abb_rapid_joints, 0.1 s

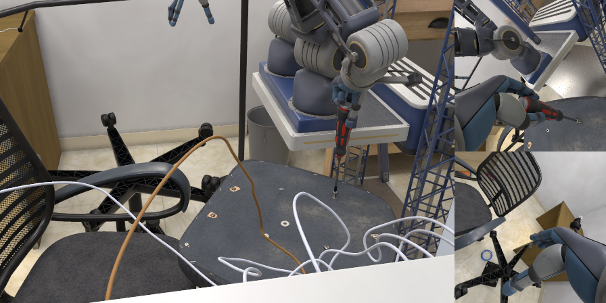R joints -18 -14 11 132 -28 32 50, 521 8 952, 0 0 -100, 100 0 0, 81, tips 13 -10 103, 18 89 104, 3 90 105, -11 90 102. L joints 28 34 -67 114 -161 -93 -25, 256 427 861, 0 -4 -100, 11 99 -4, 21, tips 10 -20 104, 19 -51 105, 6 -55 105, -8 -37 47. Torso joints 359. Camera 651 1224 1289, -16 -84 -51, -98 18 1
T_ROB_R: MoveAbsJ [-17.9,-14.0,11.1,131.8,-28.2,32.1,49.6], vmax, fine, tool0;
T_ROB_R: g_MoveTo 80.6;
T_ROB_R: Set_thumb [12.5,-10.3,103.3];
T_ROB_R: Set_index [17.8,89.0,104.3];
T_ROB_R: Set_middle [3.3,89.6,105.3];
T_ROB_R: Set_ring [-10.6,89.9,102.2];
T_ROB_L: MoveAbsJ [28.3,34.2,-67.1,113.5,-160.6,-93.5,-24.9], vmax, fine, tool0;
T_ROB_L: g_MoveTo 20.6;
T_ROB_L: Set_thumb [10.1,-19.9,104.3];
T_ROB_L: Set_index [19.3,-51.2,105.2];
T_ROB_L: Set_middle [6.0,-55.1,105.0];
T_ROB_L: Set_ring [-8.3,-36.9,47.1];
Set_torso [359.1];

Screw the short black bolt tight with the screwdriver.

T_ROB_R: MoveAbsJ [-17.9,-14.0,11.0,131.8,-28.2,32.1,49.5], vmax, fine, tool0;
T_ROB_L: MoveAbsJ [26.8,33.5,-66.0,113.6,-163.8,-91.7,-28.0], vmax, fine, tool0;
T_ROB_L: g_MoveTo 5.3;
T_ROB_L: Set_thumb [8.7,-42.5,97.2];
T_ROB_L: Set_index [18.5,-48.0,104.3];
T_ROB_L: Set_middle [4.6,-38.8,97.6];
T_ROB_L: Set_ring [-8.3,-36.5,47.3];
